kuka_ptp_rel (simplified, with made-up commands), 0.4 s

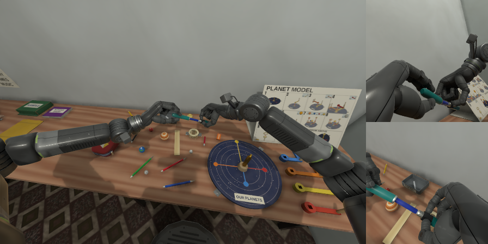R joints 71 35 -59 101 70 -57 51, 533 -3 169, -17 57 -81, 94 33 3, 4, tips 16 33 108, 18 59 109, 7 45 63, -10 43 56, -21 42 51. L joints 83 64 -96 113 64 24 38, 496 96 228, 27 -87 -42, -55 22 -81, 7, tips 14 -35 124, 24 -57 125, 6 -57 125, -10 -43 56, -22 -42 51. Torso joints 215. Head 9 38. Camera 138 14 555, 70 12 -70, 15 -99 -2

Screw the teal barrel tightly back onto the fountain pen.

R: GRIP(0.0)
L: PTP_REL {A1 -1.74, A2 -0.02, A3 2.06, A4 -0.08, A5 -1.21, A6 -0.68, A7 0.79}
L: GRIP(0.0)
